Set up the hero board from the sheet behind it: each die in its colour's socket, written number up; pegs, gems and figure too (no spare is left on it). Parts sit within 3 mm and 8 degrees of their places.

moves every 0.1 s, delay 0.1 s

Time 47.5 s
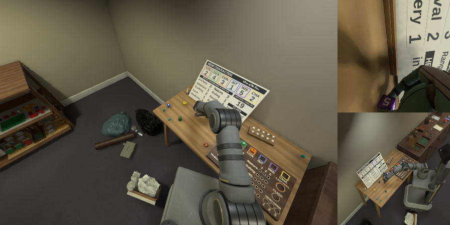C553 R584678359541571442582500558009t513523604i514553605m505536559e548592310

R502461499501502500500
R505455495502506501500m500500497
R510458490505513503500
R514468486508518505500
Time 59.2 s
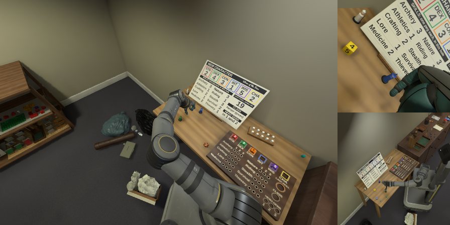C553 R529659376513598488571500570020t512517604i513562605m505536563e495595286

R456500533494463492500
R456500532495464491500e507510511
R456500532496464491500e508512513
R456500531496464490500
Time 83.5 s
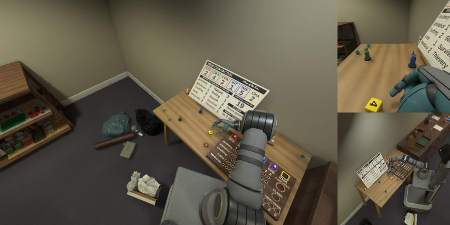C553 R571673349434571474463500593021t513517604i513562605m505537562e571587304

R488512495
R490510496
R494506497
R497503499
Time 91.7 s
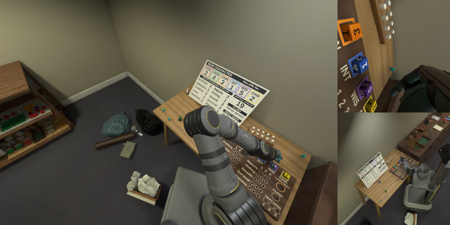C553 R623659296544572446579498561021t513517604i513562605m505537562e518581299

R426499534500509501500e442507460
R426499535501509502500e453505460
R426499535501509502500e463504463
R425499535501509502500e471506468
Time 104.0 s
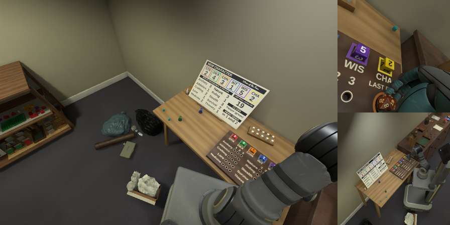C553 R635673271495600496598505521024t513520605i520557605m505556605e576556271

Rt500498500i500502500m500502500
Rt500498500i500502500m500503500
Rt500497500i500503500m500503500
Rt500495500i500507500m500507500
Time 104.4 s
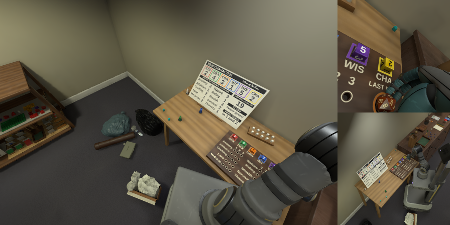C553 R635673271495600496598505521029t513518605i520560606m505559605e576556271

Ri500506500
hold
hold
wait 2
R500496501
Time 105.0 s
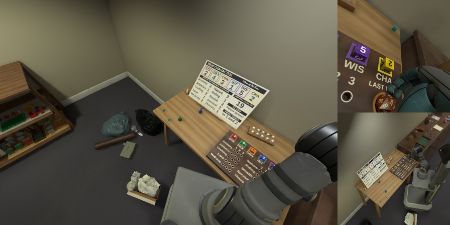C553 R635673271495600496598505521039t513514605i520565606m505565605e576556271

R500488501
R500477503500499500500
R499465508500497500500
R495463523500493500500
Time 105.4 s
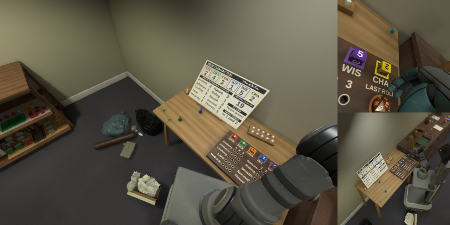C553 R635669272495600496597505522039t513514605i520565606m505565605e574554268

R491469545500486499500
R487480564501480499500
R484490577502476499500
R483495582502474499500
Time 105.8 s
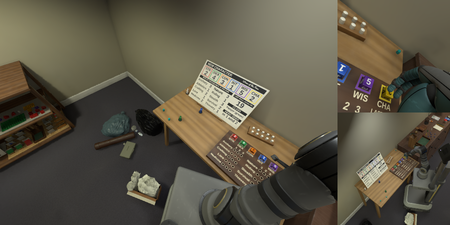C553 R632659286497600496593504536039t513514605i520566606m505565605e565549263

R483498584503474499500
R483499581502474499500
R484499576503476499500
R485499568503479500500
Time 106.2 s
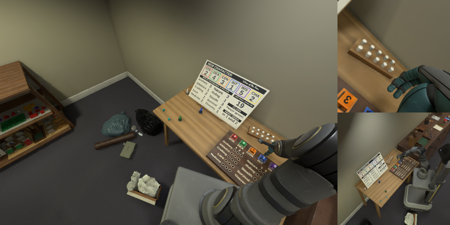C553 R627659312499600497579503562039t513514605i520566606m505565605e567550266

R488499557503482500500
R491499545502486500500
R494499533502489500500
R496499522501493500500
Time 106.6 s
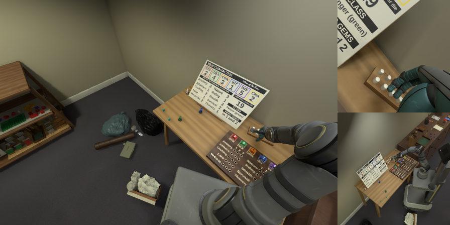C553 R623658332500600499564501577039t513514605i520566606m505565605e573554269

hold
hold
hold
hold
R502501503500503500500t500506500i500494500m501495501
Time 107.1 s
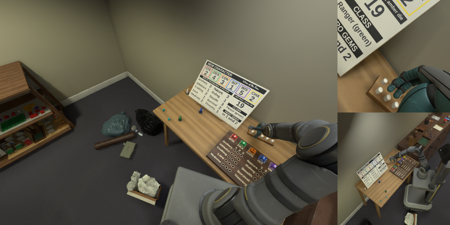C553 R622658335500600500561500579039t513514605i520566606m505565605e575555269

R505501508500507500500m501490501
R510500515500512500500t500506500i500494500m500495500
R515500521500517500500t500505500i500494500m500494500
R518504525500521500500t500502500i500497500m500498500
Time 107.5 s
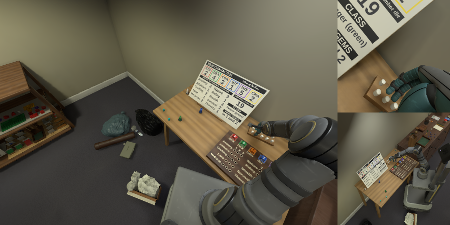C553 R625658338499600500570500572026t513520605i520558606m505558606e572556275

R519510527500522500500t500504499i499497499m500496499
R516518523500518499500t500502500i500498500m500499500
R512525516500513499500t500503499i500497499m500498499
R506526508t500506499i500496499m500497499
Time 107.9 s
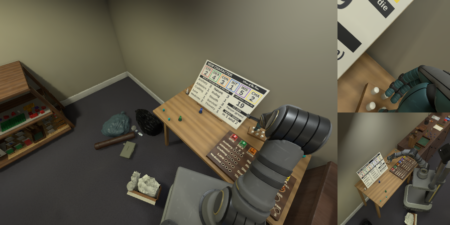C553 R629662345499600500582501557020t513523604i520555605m506555605e569561285

R503522504t499500500i499500500m500501500
R501513501i500501501
Ri500502501m500502501
R500502500
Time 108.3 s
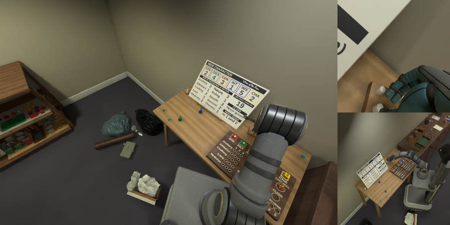C553 R630669347500600500585500553019t513524604i520555606m506555605e568568292

hold
hold
hold
R500505499
R500511499
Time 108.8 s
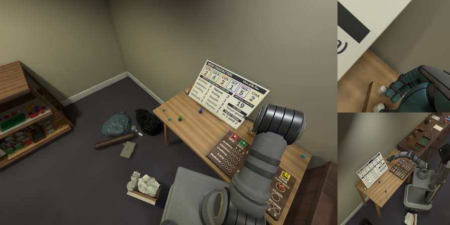C553 R630669347500600500585500553019t512523604i520555606m506555606e568568293

R500515499
R500515500
R500510500
hold
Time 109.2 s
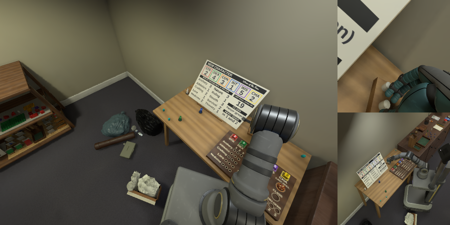C553 R630674346500600500585500553019t512523604i520555606m506555606e568571295

hold
hold
Rt500503500i500496500m500496500
Rt500505500i500494500m500494500
Ri500494500m500494500
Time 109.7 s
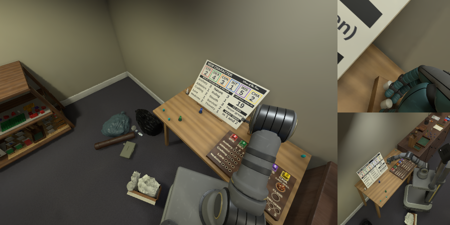C553 R630674346500600500585500553014t512526604i520552606m506552606e568571296

Rt500504500i500494499m500494499
Rt500504500i500494499m500494499
Rt500501500i500498500m500499500
Rt501505498i499498499m500498499
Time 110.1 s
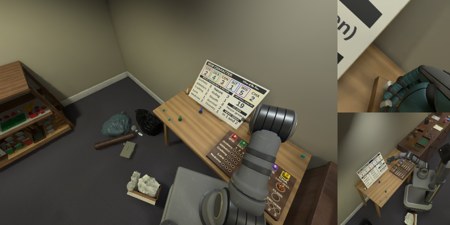C553 R630674346500600500585500553008t512527605i520547606m506548606e568571296

Rt501506498
R500499500t501507498i499496499m499496498
R500494500
R500486500
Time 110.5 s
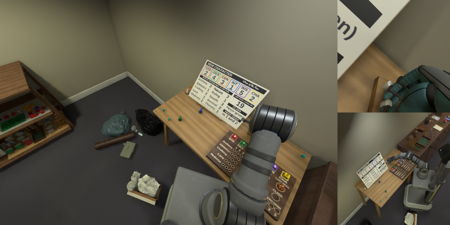C553 R630674346500600500585500553007t513529604i520548606m505548605e568571295

R500475498
R500467494
R499464481500497500500
R497468464500494500500
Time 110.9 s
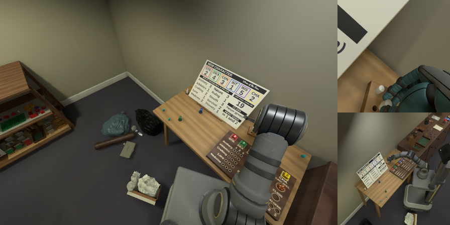C553 R630665345500600500584500554007t513528604i520547606m505547605e567564290

R496478444500491499500
R494488429500489499500
R493496420500488499500e503474449
R493499416501487500500e504478448
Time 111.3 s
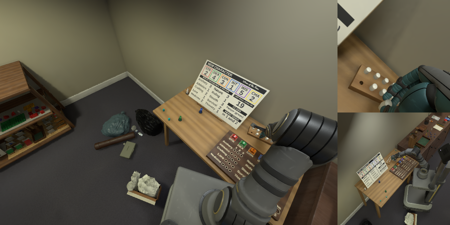C553 R629659324501600501578499563007t513528604i520547606m505547605e568554275

R493500415501487500500e502483450
R492501416500487500500
R492503421500488500500t500506499m501498500
R492507429500489501500
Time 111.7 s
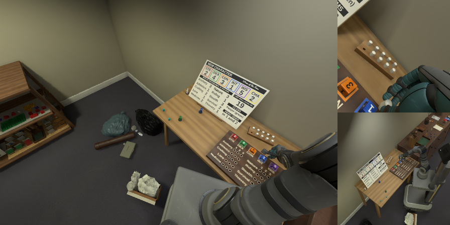C553 R627659297502600502568497573007t513528604i520547606m505547605e568549260

R494515445500491501500
R496523462500494501500
R498526480
R500523491
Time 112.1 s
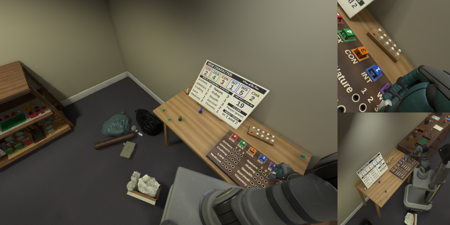C553 R625665282501600502562497579007t512529605i520547606m506548606e573551257

R501515498
hold
hold
hold
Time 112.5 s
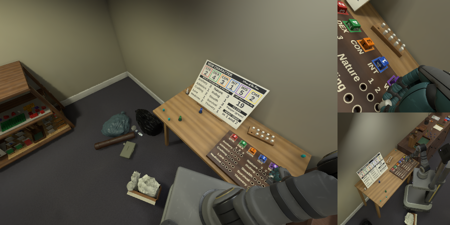C553 R625669281501600502562497579007t512529605i520547606m506548606e576553259

hold
R501500502496500501500
R502501503493500503500
hold
R501502502
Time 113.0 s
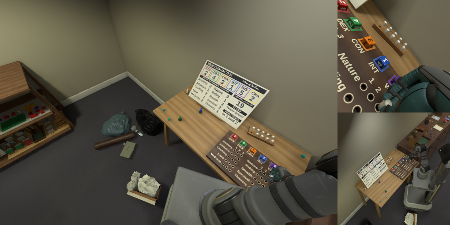C553 R625669282499600497562503579007t512529605i520547606m506548606e576552260

R501502501
R500504501
R500505501
R500506500
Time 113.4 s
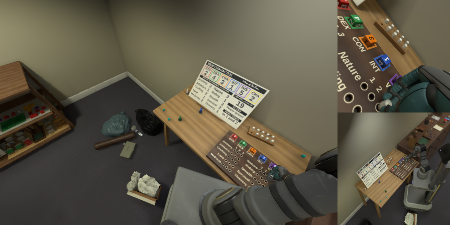C553 R625670282499600496562504579007t512529605i520547606m506548606e576553260

R500505500
hold
Rt501506498m499496498
hold
